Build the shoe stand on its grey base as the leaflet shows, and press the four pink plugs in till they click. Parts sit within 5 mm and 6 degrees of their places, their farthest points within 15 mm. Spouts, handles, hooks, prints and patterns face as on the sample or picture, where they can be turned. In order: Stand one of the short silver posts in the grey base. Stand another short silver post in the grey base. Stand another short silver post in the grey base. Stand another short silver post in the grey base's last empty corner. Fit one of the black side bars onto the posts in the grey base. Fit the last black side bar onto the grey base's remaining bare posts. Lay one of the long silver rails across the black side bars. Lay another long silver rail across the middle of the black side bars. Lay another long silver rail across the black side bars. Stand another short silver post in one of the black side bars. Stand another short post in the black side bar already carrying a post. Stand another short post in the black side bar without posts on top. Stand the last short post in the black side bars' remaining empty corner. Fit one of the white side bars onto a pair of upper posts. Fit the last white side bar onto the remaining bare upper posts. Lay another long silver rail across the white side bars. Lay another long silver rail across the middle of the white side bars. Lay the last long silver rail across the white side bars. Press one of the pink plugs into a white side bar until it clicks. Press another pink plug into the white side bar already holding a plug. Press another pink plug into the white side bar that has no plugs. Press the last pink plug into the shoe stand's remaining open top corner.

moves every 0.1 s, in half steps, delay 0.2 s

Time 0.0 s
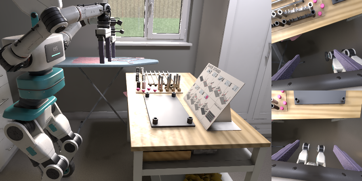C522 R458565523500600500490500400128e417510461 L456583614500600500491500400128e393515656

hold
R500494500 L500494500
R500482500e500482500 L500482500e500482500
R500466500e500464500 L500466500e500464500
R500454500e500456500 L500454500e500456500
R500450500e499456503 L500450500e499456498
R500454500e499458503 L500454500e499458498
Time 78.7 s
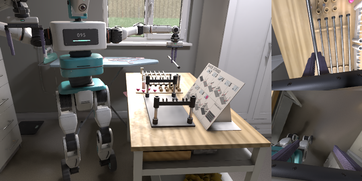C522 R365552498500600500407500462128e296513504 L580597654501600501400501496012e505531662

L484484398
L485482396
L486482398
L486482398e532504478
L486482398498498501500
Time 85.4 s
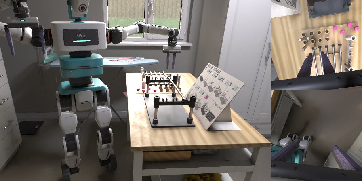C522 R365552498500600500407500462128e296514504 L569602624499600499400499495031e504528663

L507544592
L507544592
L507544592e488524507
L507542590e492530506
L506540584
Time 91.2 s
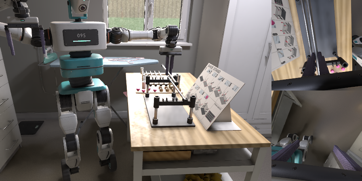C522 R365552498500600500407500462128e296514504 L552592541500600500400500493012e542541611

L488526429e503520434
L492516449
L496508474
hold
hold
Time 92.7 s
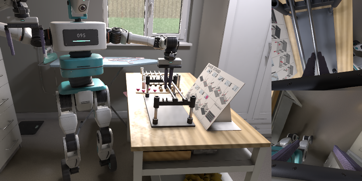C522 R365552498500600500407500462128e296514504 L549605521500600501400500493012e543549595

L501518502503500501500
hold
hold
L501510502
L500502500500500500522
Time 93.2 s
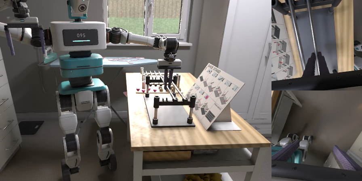C522 R365552498500600500407500462128e296514504 L549606521500600500400500493012e543549595

L500500500
hold
hold
hold
hold
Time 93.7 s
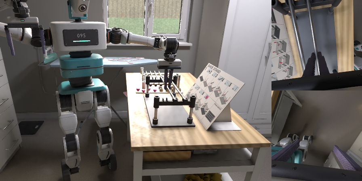C522 R365552498500600500407500462128e296514504 L549606522500600500400500493026e543549595

L500496500
L500474500
L502452506500500500496
L510444530500502500500
L522444558500504500500
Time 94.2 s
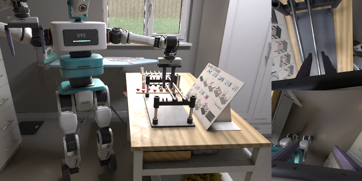C522 R365552498500600500407500462128e296514504 L549601522500600500400500493034e543548595

L529454577500506500500
L531468580501506502500
L525480566501506502500
L517488547
L508494525
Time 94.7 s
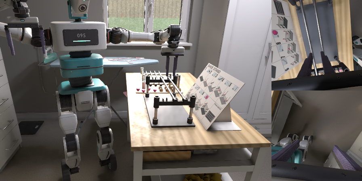C522 R365552498500600500407500462128e296514504 L556589540500600500400500498030e542540612

L503498507502500499500
hold
hold
B499500501
B491500511
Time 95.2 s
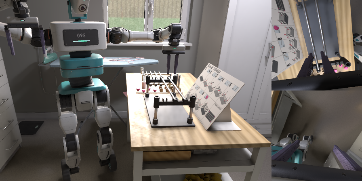C522 R365552498500600500407500462128e296514504 L557589544500600500400500499030e541539615

B477499528
R500498504 B463499544
L499496509 B456498552
B456498552
B464498543
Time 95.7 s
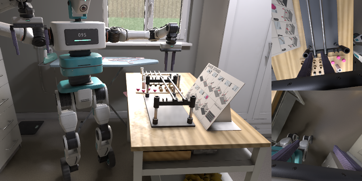C522 R370552507500600500413500451128e301514505 L555589576500600501401500487030e530539644

B478499526
L500502496
R502502495 L501504493
L501502493
hold
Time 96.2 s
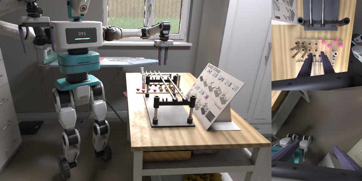C522 R372552513500600500417500444128e303514505 L550589598500600500402500478030e520539664

hold
hold
hold
L503512523500502500500
L507524549500504500500
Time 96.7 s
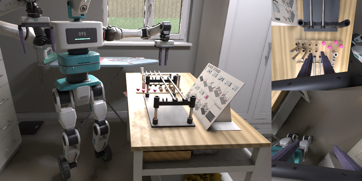C522 R372552513500600500417500444128e303514505 L550589597500600500402500478030e520539663

L510532572500504500500
L513540583500506500500
L512544588500506500500
L513544590500506500500
L514544592500506500500
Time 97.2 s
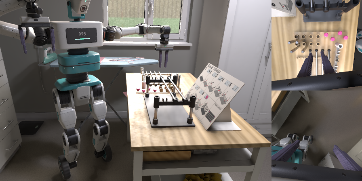C522 R372552513500600500417500444128e303514505 L553598617500600501401500483030e511530678

L514544592500506500500
L513544590500506500500
L516544591500506500500
L514546592500508500500e477492518
L513544590500508500500e481500516
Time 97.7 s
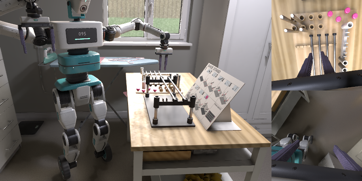C522 R372552513500600500417500444128e303514505 L557611642500600500401500489030e501522687

L514542587499506498500
L513540583499506498500
L510532567502504499500
L508522546502502499500
L503512523
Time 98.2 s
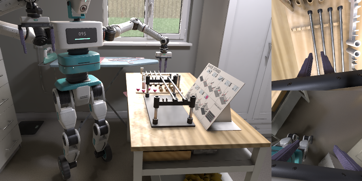C522 R372552513500600500417500444128e303514505 L561622665500600500400500495030e497522690

L500504506
hold
hold
L500516500
L500536500501502502500
L502546499
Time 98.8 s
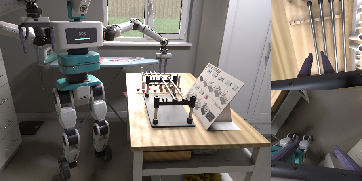C522 R372552513500600500417500444128e303514505 L561624668500600500400500495030e498523690

L502548499
L500542500
L500530500499500498470
L500516500
L500506500
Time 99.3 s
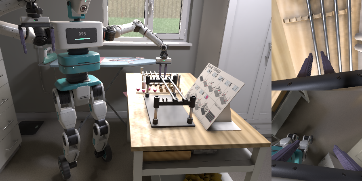C522 R372552513500600500417500444128e303514505 L561636668499600500400499496030e502527687

hold
hold
hold
hold
L500474500
L500444500
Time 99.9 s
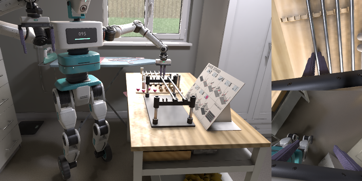C522 R372552513500600500417500444128e303514505 L561638668500600500400500496012e503527686

L498420501
L499406498
L500398500
L498398496
L496408476
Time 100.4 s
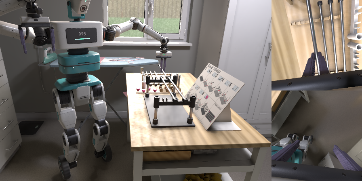C522 R372552513500600500417500444128e303514505 L561615668500600500400500496012e495520691

L494422453
L488450427
L484474407
L482486399e530516483
L482488397
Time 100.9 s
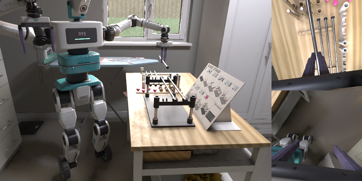C522 R372552513500600500417500444128e303514505 L559597653500600500400500496012e495517690

L484486397
L482486397500498500500
L482486399
L482486399
L482488397
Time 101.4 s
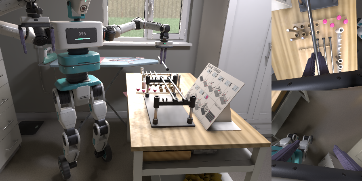C522 R372552513500600500417500444128e303514505 L554593624500600501400500495012e506524682

L482490397498500501500
L484494397
L484496397
L484500397
L482500397
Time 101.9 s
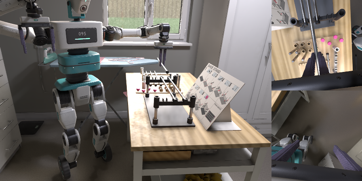C522 R372552513500600500417500444128e303514505 L548591595500600500400500495012e521541663

L482500397e524528406
L482500397500498500500e519500410
L482500397e515486410
L484500397e508482415
L484502397e502482410
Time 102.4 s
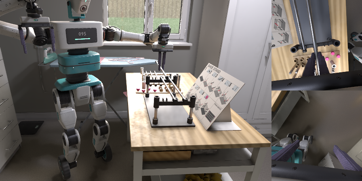C522 R372552513500600500417500444128e303514505 L543591567499600501400499494012e527547635

L482504397e495488409
L482510397e487498406
L482516399e481500411
L484522403
L484524409
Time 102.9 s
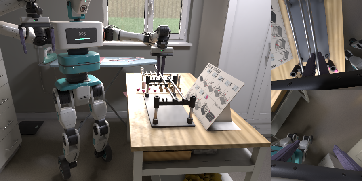C522 R372552513500600500417500444128e303514505 L538593538499600501400499494012e525544609

L488524429
L492518449
L496510476
L500504494
hold
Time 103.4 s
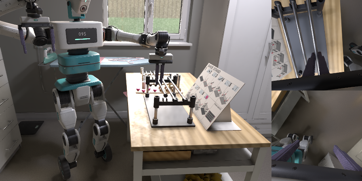C522 R372552513500600500417500444128e303514505 L535598521500600501400500494012e518544592

hold
L501510502500498500500
L503522501
L503524501
L500520500498500501500
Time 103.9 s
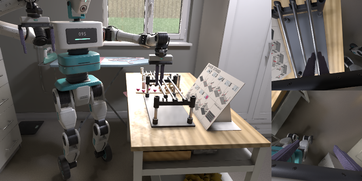C522 R372552513500600500417500444128e303514505 L536601521500600501400500493012e518546593

L500520500
L500522500500500500500
L501528502
L501530502
L501520502503500501500
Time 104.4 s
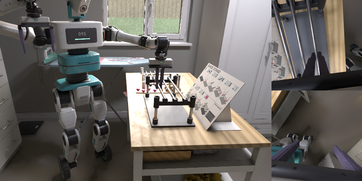C522 R372552513500600500417500444128e303514505 L536606521500600500400500493012e518548593

hold
hold
L501510502502500499500
L501502502500500500522
L500500500
hold
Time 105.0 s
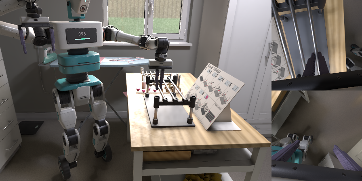C522 R372552513500600500417500444128e303514505 L536606521500600500400500493012e518549594

hold
hold
hold
L500494500
L500474500
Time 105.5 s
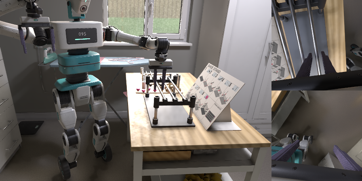C522 R372552513500600500417500444128e303514505 L536606521500600500400500493034e518548594

L502454506500498500500
L514448533500488500500
L529452561500476500500
L540468581500470500500e530490574
L543484588500468500500e528496579
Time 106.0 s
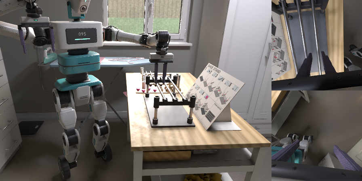C522 R372552513500600500417500444128e303514505 L539595528500600500401500484034e522545599

L543490590501468502500e522498580
L544490592501466502500
L544490592501466502500
L543492590502468499500
L543496590502468499500
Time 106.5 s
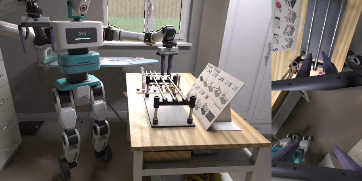C522 R372552513500600500417500444128e303514505 L551591553500600499412499453034e528544622

L543500590501466502500
L542508591501466502500
L543514588500468500500
L543524588502468499500
L542530587502468499500
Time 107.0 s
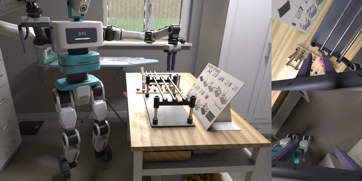C522 R372552513500600500417500444128e303514505 L564593579500600499431499428034e527543642

L540534581500470500500
L537536575500472500500
L529530561500478500500
L519522542500484500500
L511512521
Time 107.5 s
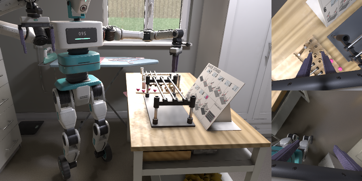C522 R372552513500600500417500444128e303514505 L574601600500600499453499412034e524543655

hold
hold
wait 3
L499500498
hold
L499500498
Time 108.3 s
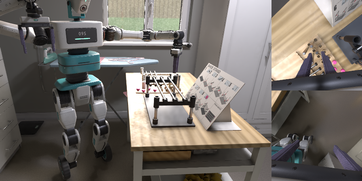C522 R372552513500600500417500444128e303514505 L575603603500600500456500410034e523543657

hold
hold
L501518502
L503538501
L503550501
L502554499
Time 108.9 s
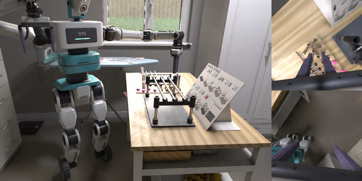C522 R372552513500600500417500444128e303514505 L575606603500600500456500410034e523543657

L500546500
L500532500502500499466
L500518500
hold
hold
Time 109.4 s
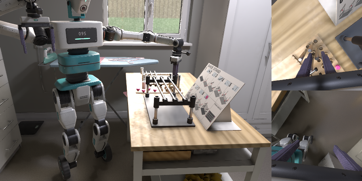C522 R372552513500600500417500444128e303514505 L576618603500600501456500410034e523546656

hold
hold
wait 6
L501472502
L497442499
L488420487
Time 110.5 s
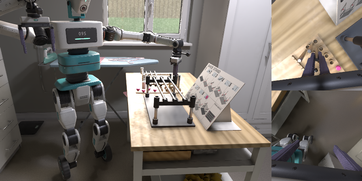C522 R372552513500600500417500444128e303514505 L576617603500600501456501410014e523545656

L479410474e504480494
L463412457
L451422444
L449428439
L448428437
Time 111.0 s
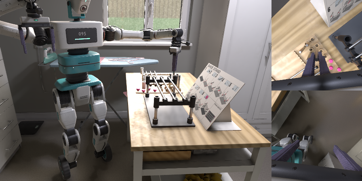C522 R372552513500600500417500444128e303514505 L569594595501600500456501410014e525541653

L447430440
L451434442e510482457
L461446453498500501500e507480465
Re498500501 L474460468e505478474
L485480485e501484491
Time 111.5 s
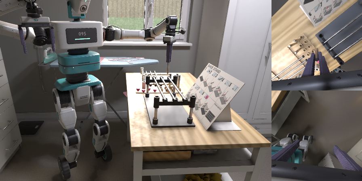C522 R372552513500600500417500444128e303514505 L555575579501600500456501410014e527538641

hold
hold
hold
hold
hold
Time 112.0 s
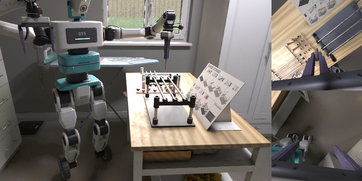C522 R372552513500600500417500444128e303514505 L553572576500600500456500410014e528536640

L499500498
L499502498
hold
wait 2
B502500496
B505500486
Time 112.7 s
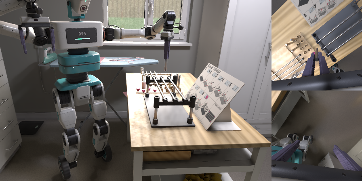C522 R372552513500600500417500444128e303514505 L552572576500600500456500410014e528536639

B509500471
L500500496 B514499456
R497500499 B518499445
L498500496 B521499437
L499498498 B522499432
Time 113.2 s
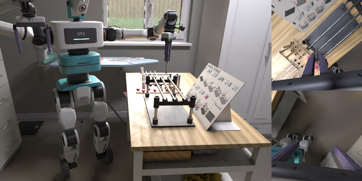C522 R363552512500600500411500455128e294514513 L550572550500600500445500417014e534536616

L499498498 B522499431
B521499434
B519498440
B517499449
B513500461
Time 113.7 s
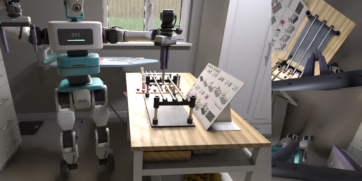C522 R346552512500600500402500479128e279514531 L536572501500600500425500434014e537536569

L502500504 B508500476
R503500501
L502498506 B506500505
B518500516
B532500526
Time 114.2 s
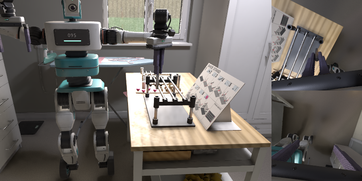C522 R341552512500600500401500487128e275514535 L530571487500600500421500439014e536536555

R503502490 L501506493 B543501535
B551502543
L503500501 B557503548
B561503550
B561503551
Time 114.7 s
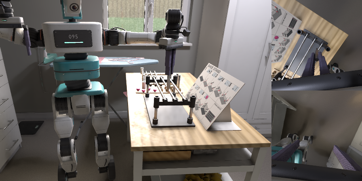C522 R357552480500600500404500473128e289513494 L548572483500600500430500429014e544536551

B559503549
B553502545
B545502538
B535501530
B524501520
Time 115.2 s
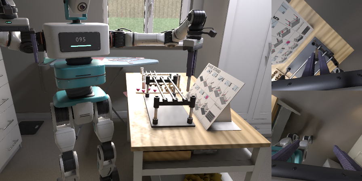C522 R384552442500600500410500456128e314513444 L571572480500600500444500417014e555536547

L498498501 B511500510
hold
hold
L498498501
hold
